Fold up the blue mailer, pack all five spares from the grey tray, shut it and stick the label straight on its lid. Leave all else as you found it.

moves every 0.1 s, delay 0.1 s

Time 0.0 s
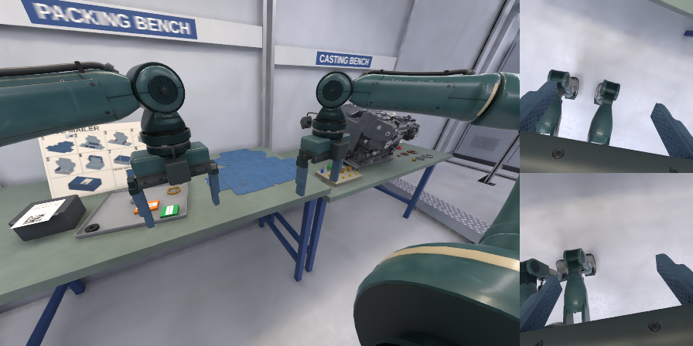C527 R537557342500600500584500554110e601509304 L465556317501600500585499553110e414513262 E468527

hold
B501499500
B502497500
B504493499
B506490499
B509487499
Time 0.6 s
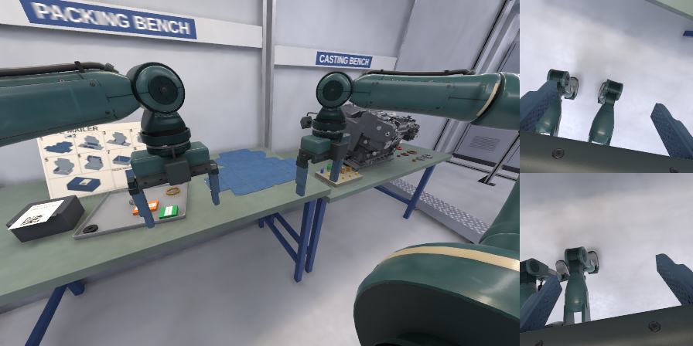C527 R537557343500600500584500554110e601509304 L465556317501600500585499553110e415513262 E468527

B511484499
B513481499
B514477498
B516475498
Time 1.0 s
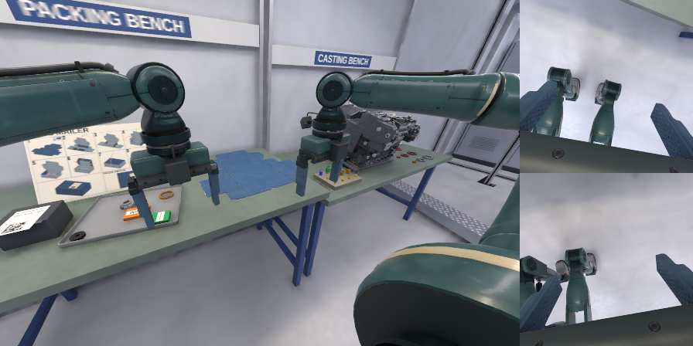C527 R537557343500600500584500554110e601509304 L465556317501600500585499553110e414513262 E468527

B518473498
B519471498
B520469498
B521467498
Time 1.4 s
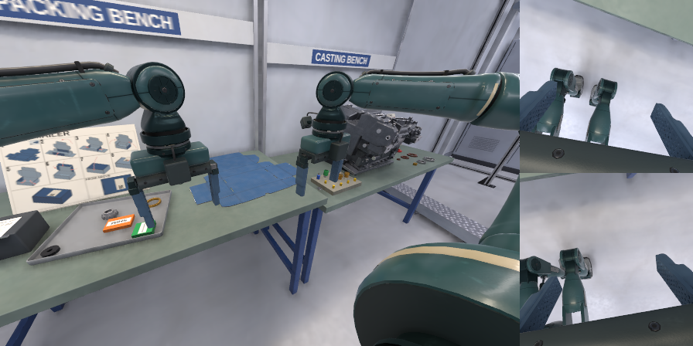C527 R537557342500600500584500554110e601508304 L465556317501600500585499553110e415513262 E468527

B523465497
B524464497
B524463497
B524462497
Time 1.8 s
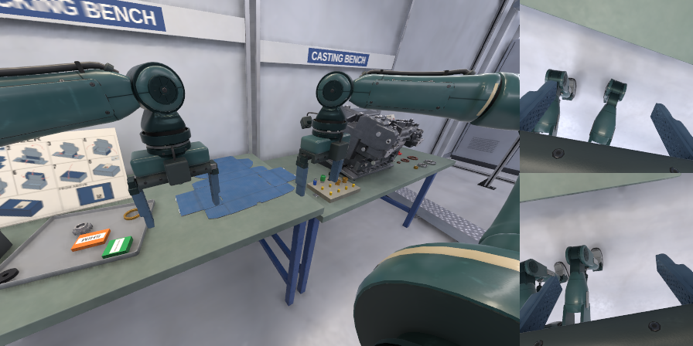C527 R537557342500600500584500554110e601509304 L465556317501600500585499553110e414513262 E468527

B525462497
B525462497
B525462497
B524462498
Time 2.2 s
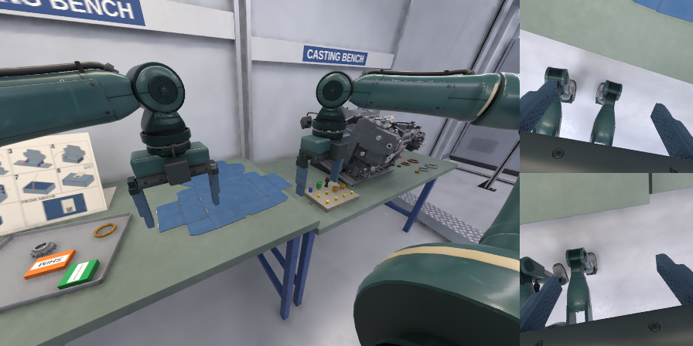C527 R537557342500600500584500554110e601509304 L465556317501600500585499553110e415513262 E468527

B524462498
B523464497
B523465497
B522467497
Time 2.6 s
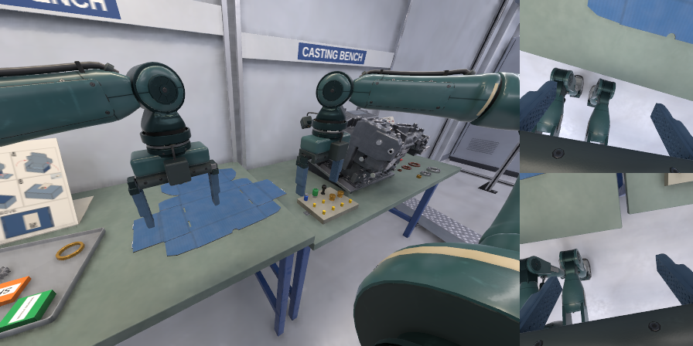C527 R537557342500600500584500554110e601508304 L465556317501600500585499553110e414513262 E468527

B521468498
B519470498
B518473498
B516476498
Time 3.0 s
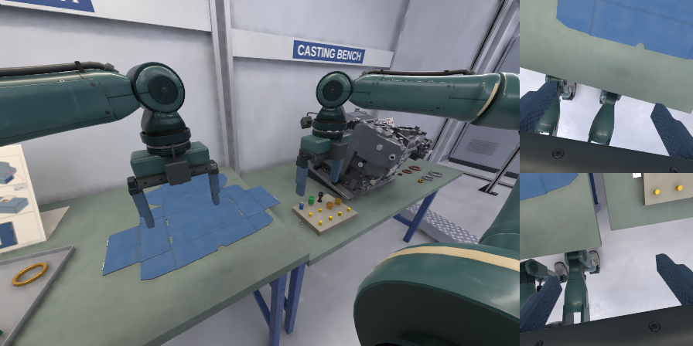C527 R537557342500600500584500554110e601508303 L465556317501600500585499553110e414513262 E468527

B514478498
B513480499
B511484499
B509487499
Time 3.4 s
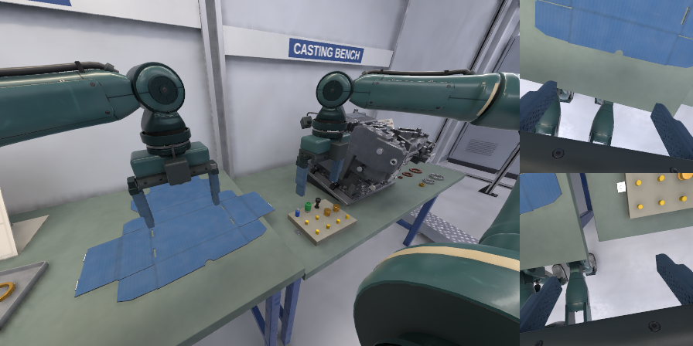C527 R537557342500600500584500554110e600508303 L465556317501600500585499553110e414513262 E468527

B506490499
B504493499
hold
hold
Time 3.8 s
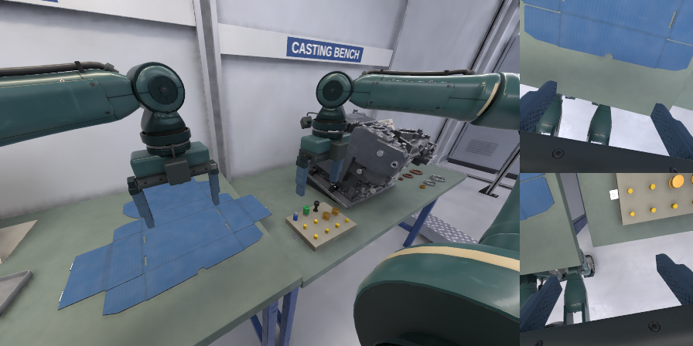C527 R537557342500600500584500554110e601508304 L465556317501600500585499553110e414513262 E468527

hold
hold
hold
E502501
E519508
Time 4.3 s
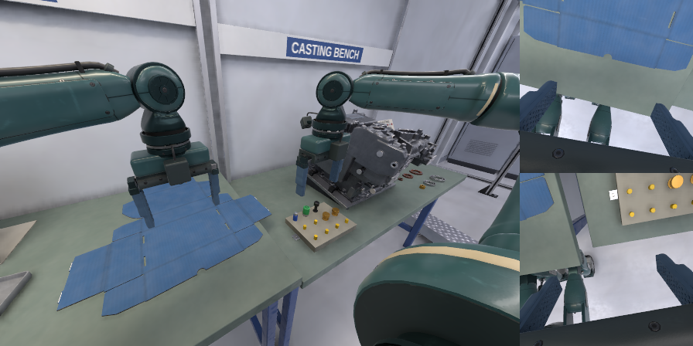C527 R537557342500600500584500554110e601508304 L465556317501600500585499553110e414513262 E468527

E548521
E579534
E598543
E599543
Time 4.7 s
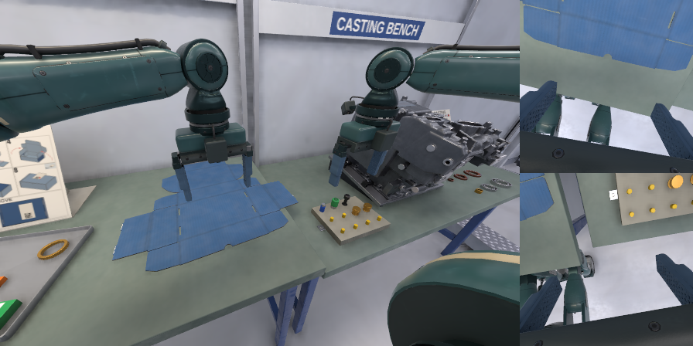C534 R567554329500600500596500528110e618506274 L491554324501600500596499528110e427510285 E484534

E580535
E548521
hold
hold
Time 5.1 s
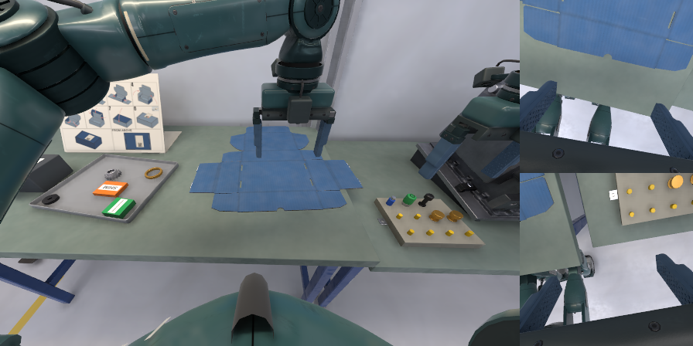C541 R592552309500600500600500502110e626503242 L517551324501600500600499502110e445507304 E499541

hold
hold
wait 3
L501500501501501499500
L502501504502502498500
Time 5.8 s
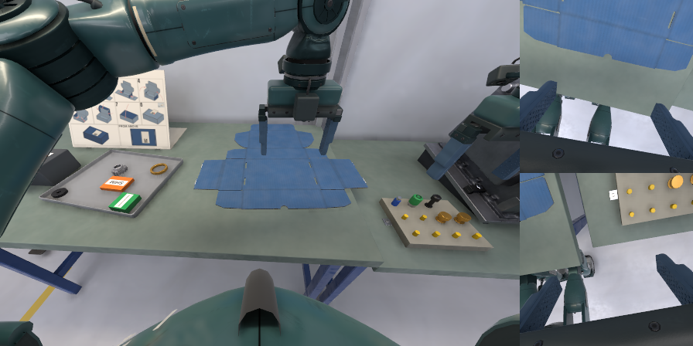C541 R593552307500600500600500500110e626503241 L518551324501600500600499500110e446507305 E500541

L504501508504503497500
L506501511506505496500
L508501515508507495500e497498499
L510500519510508494500
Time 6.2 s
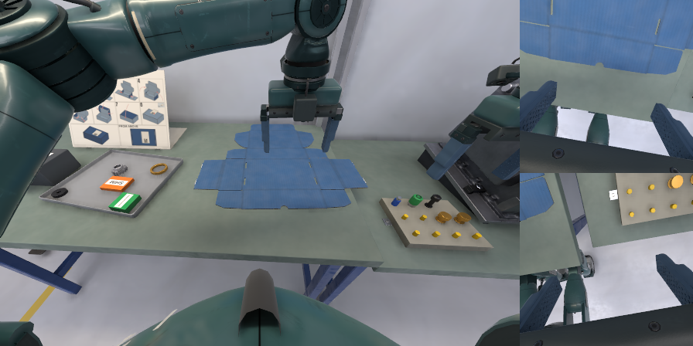C541 R593552307500600500600500500110e626503241 L521551329508599509599493492110e445507305 E500541

L511498522513510493500
L513497525515513492500e493500500
L514495527517515492500e492499500
L516491528520517492500e492500500
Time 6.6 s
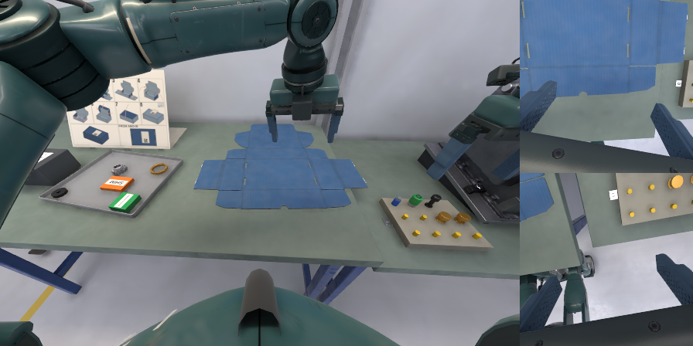C541 R593552307500600500600500500110e626503240 L526550339520595525596487474110e443508305 E500541

L517487528523519493500e491501500
L518483528526521494500e491501500
L519478526528524494500e490500500
L520474523531526496500e489501500
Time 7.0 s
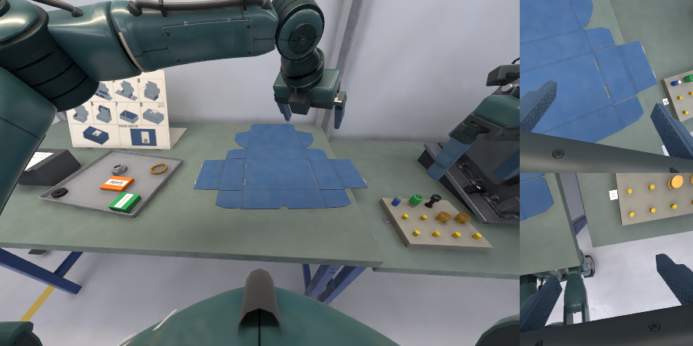C541 R593552307500600500600500500110e626503241 L534544351540578548581493442110e440508305 E500541

L520470519535527498500e489502500
L520467512538528500500e488502499
L519464505541529501500e486502499
L517462497546530504500
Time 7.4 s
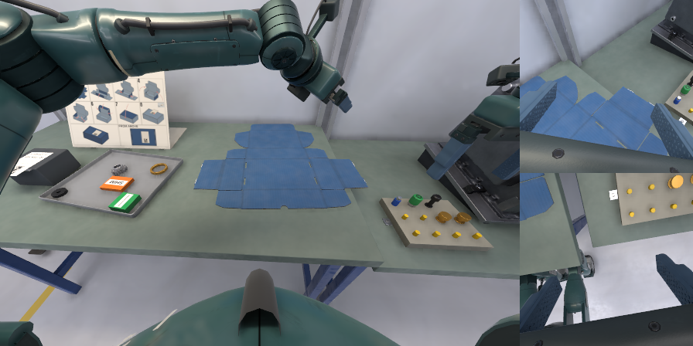C541 R593552307500600500600500500110e626503240 L542530358565547560551531420110e435508305 E500541

L514463489551531506500
L511467482554530508500
L507474475555528510500
L503482470556526511500
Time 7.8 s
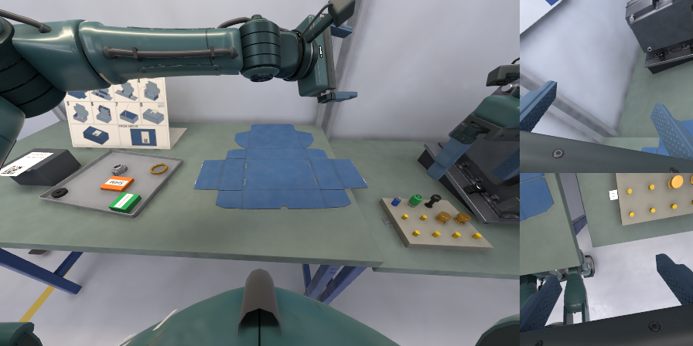C541 R593552307500600500600500500110e626503240 L548515352588511546512589455110e429510304 E500541

L499491467557524511500
L495501467557523511500
L491511467556523512500
L487521467556523513500
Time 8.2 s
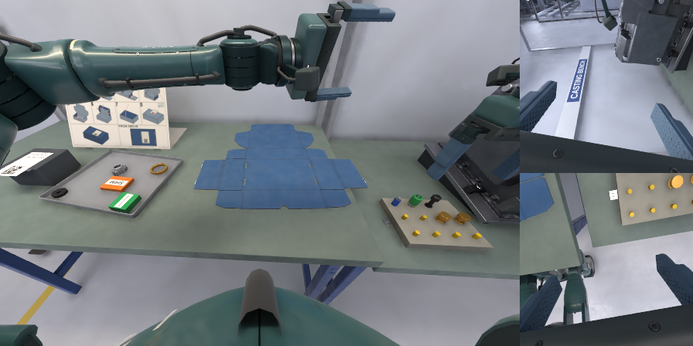C541 R593552307500600500600500500110e626503240 L547513337599501515494591540110e422514304 E500541

L483530470554523513500
L479538475552523513500
L475545479549524514500
L471549484547525515500
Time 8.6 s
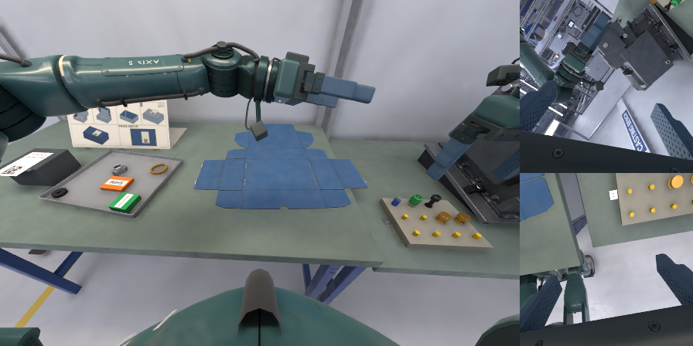C541 R593552307500600500600500500110e626503240 L538527325597520487506531595110e416518303 E500541

L466551491544525515500
L462551496541525516500e489506497
L459549501537525517500e490507497
L457546505533525518500e491506497
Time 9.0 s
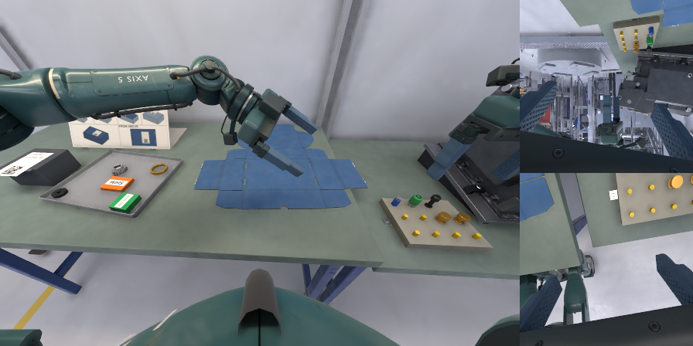C541 R593552307500600500600500500110e626503240 L522550321581554477542473587110e411521302 E500541

L456543509529524518500e492505497
L455538512526522518500e492504497
L455533513522521518500e492505497
L456527514519520518500e493504497
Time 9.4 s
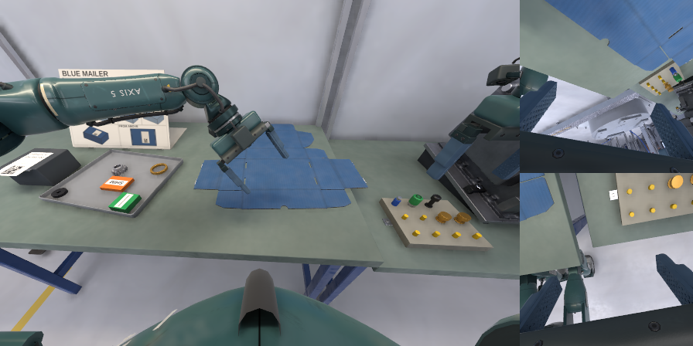C541 R593552307500600500600500500110e626503240 L503568326555582483577459549110e406524300 E500541

L459522514516518517500e494503497
L462518514514516516500e495504498
L466514512511513514500e496502498
L470511510508511513500e496502498
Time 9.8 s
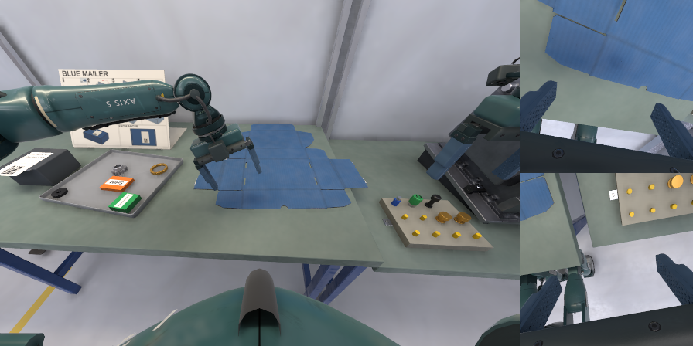C541 R593552307500600500600500500110e626503240 L485578332529595493595473518110e403526299 E500541

L475508509506509511500e496502498
L480506508505507509500e496502498
L485504505504505507500e498501499
L490502503502504504500
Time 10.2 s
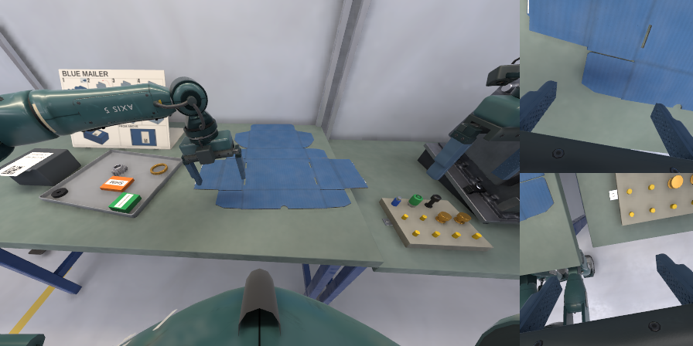C541 R593552307500600500600500500110e626503240 L474581336514599499599487503110e402527298 E500541

L495501502501502502500
hold
hold
hold
R500500501
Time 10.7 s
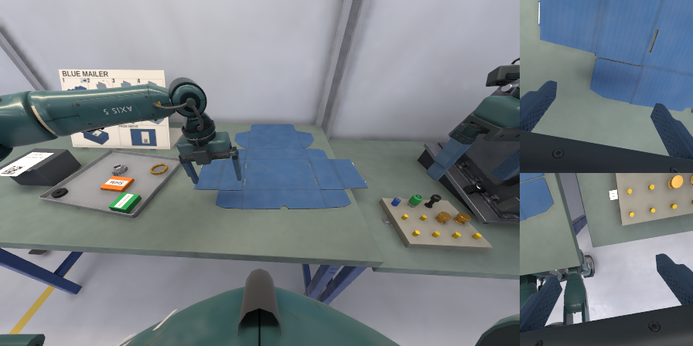C541 R593552307500600500600500500110e626503241 L472582336511599500599489500110e401527298 E500541

R501502503502499500500
R502504505504498499500
R502506508505497499500
R503508512507496499500e501502499
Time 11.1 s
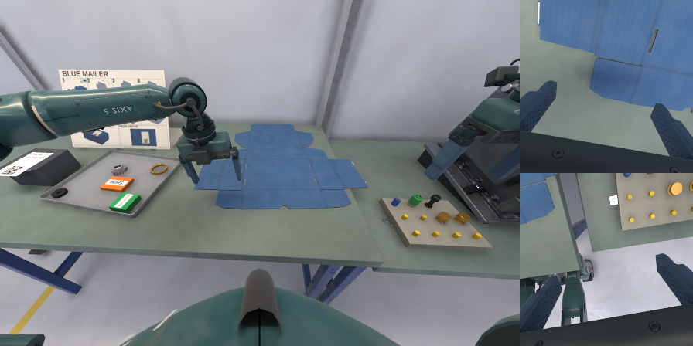C541 R593553309501600504600499503110e626504240 L472582336511599500599489500110e401527298 E500541

R504510516509495498500e501502498
R504510519511494497500e502505498
R503512521513492497500e504508498
R502511524515489497500e505509497
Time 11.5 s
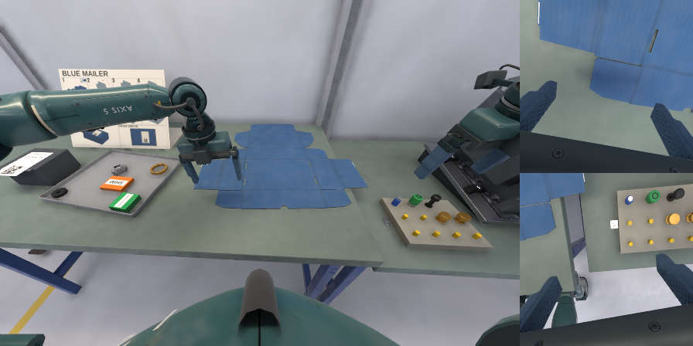C541 R595557317503598518599495511110e627505240 L472581336511599500599489500110e401527298 E500541

R500511526517487496500e505510497
R497510526518486496500e505512497
R493507527519483495500e505512497
R488504527521480494500e505513498
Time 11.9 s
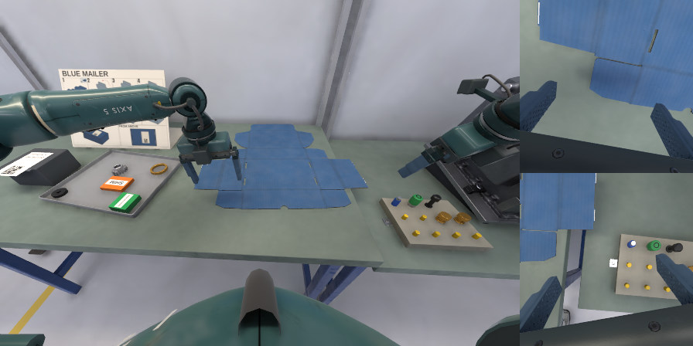C541 R594562328502590543595484528110e629510239 L472582336511599500599489500110e401527298 E500541

R483501527523478494500e506515497
R480495526525476493500e506517496
R478486525528473490500e506520496
R480476525531472486500e507523495
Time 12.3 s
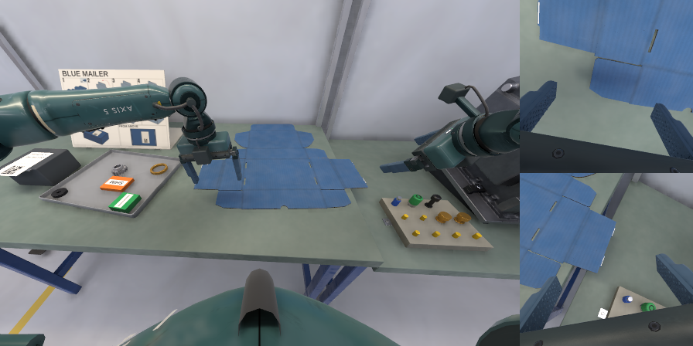C541 R587561340491569572577460549110e632516238 L472582336511599500599489500110e401527298 E500541

R485467525534473482500e506523496
R489461523537474478500e505524497
R490458518539475474500e505527498
R485460511541476470500e504528502
